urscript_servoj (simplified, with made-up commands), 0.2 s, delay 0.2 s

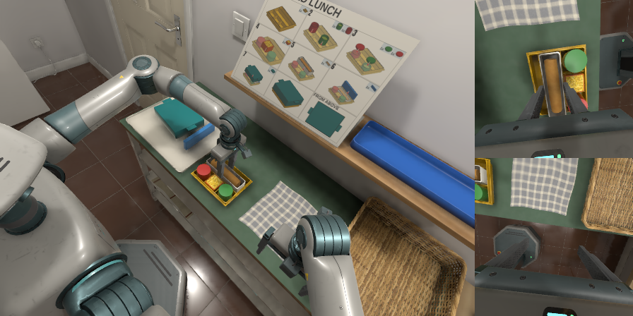R joints 154 75 -129 126 -64 101 -132, 392 -426 189, 0 0 -100, 0 -100 0, 128. L joints 101 9 -95 92 100 -86 -6, 568 -59 58, 0 0 -100, -100 -2 0, 50. Torso joints 543. Base. Camera 171 -380 825, 49 34 -80, 68 -72 11
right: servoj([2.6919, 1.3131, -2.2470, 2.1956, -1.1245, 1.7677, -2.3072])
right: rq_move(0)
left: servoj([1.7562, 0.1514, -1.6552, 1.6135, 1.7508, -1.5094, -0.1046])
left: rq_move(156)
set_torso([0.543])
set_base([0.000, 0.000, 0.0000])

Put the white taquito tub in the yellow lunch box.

right: servoj([2.6927, 1.3125, -2.2465, 2.1947, -1.1234, 1.7685, -2.3073])
left: servoj([1.7545, 0.1521, -1.6776, 1.6184, 1.7473, -1.4851, -0.1041])
left: rq_move(164)
